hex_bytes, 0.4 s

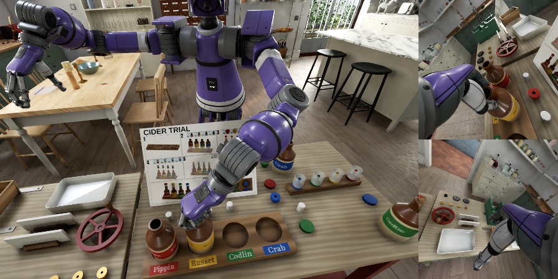R -518 234 536, 0 100 0, -36 0 -93, 96, tips 15 -12 123, 21 106 124, 4 106 125, -13 107 122. L -47 479 261, 0 100 -2, 92 1 39, 28, tips 20 -25 124, 21 -69 125, 5 -68 125, -10 -43 55. Base. Camera 643, -2 62 78, 100 4 0

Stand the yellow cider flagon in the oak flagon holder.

8008008008008008000008008008008008008008008008008008008008047F8835800800800DC87EA801801800800800800800800800800800800800800
